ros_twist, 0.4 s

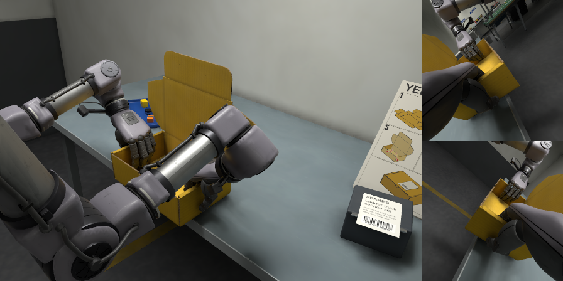R 465 -129 832, 4 9 -99, 1 100 9, 4, tips 16 39 122, 21 58 125, 5 59 124, -12 59 122, -31 61 109. L 464 122 829, 3 -10 -99, 0 100 -10, 4, tips 16 -41 123, 22 -59 125, 5 -60 125, -12 -61 121, -31 -63 109. Base. Camera 32 -557 1317, 65 60 -47, 69 -72 4

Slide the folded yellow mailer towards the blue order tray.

right_twist: {linear: {x: 0.115, y: 0.007, z: 0.005}, angular: {x: 0.00, y: 0.02, z: -0.01}}
right_gripper: {position: 0.000}
right_thumb: {thumb_x: 0.000, thumb_y: 0.000, thumb_z: 0.000}
right_index: {index_x: 0.000, index_y: 0.000, index_z: 0.000}
right_middle: {middle_x: 0.000, middle_y: 0.000, middle_z: 0.000}
right_ring: {ring_x: 0.000, ring_y: 0.000, ring_z: 0.000}
right_little: {little_x: 0.000, little_y: 0.000, little_z: 0.000}
left_twist: {linear: {x: 0.117, y: 0.006, z: 0.002}, angular: {x: -0.01, y: 0.03, z: -0.01}}
left_gripper: {position: 0.000}
left_thumb: {thumb_x: 0.000, thumb_y: 0.000, thumb_z: 0.000}
left_index: {index_x: 0.000, index_y: 0.000, index_z: 0.000}
left_middle: {middle_x: 0.000, middle_y: 0.000, middle_z: 0.000}
left_ring: {ring_x: 0.000, ring_y: 0.000, ring_z: 0.000}
left_little: {little_x: 0.000, little_y: 0.000, little_z: 0.000}
cmd_vel: {linear: {x: 0.000, y: 0.000}, angular: {z: 0.000}}
